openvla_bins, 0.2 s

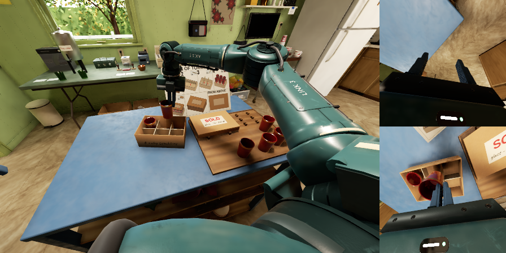R -81 -103 577, -7 76 64, 100 8 1, 5. L -480 122 282, -12 58 81, -75 48 -46, 68. Base. Head -27 40. Camera 473, 0 -76 -65

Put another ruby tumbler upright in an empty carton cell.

114 132 135 128 128 128 0 128 128 128 128 128 128 158 128 128 128 128 128
